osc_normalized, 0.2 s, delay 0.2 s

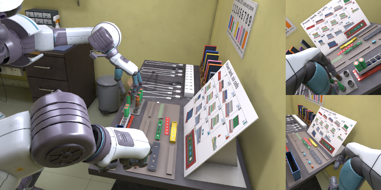R 755 -355 169, -17 25 -95, 85 52 -1, 11, tips 24 36 133, 26 80 135, 9 54 92. L 648 136 97, 4 0 -100, -100 1 -4, 24, tips 21 -36 153, 30 -80 155, 5 -80 155. Base. Camera 855 -712 578, -14 86 -50, 98 18 4

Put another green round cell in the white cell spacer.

[0.000, 0.000, 0.000, 0.000, 0.000, 0.000, 0.82, 0.000, 0.000, 0.000, 0.000, 0.000, 0.000, 0.000, 0.000, 0.000, 0.002, -0.002, -0.076, 0.000, 0.000, 0.000, 0.60, 0.000, 0.000, 0.000, 0.000, 0.000, 0.000, 0.000, 0.000, 0.000, 0.000, 0.000, 0.000]
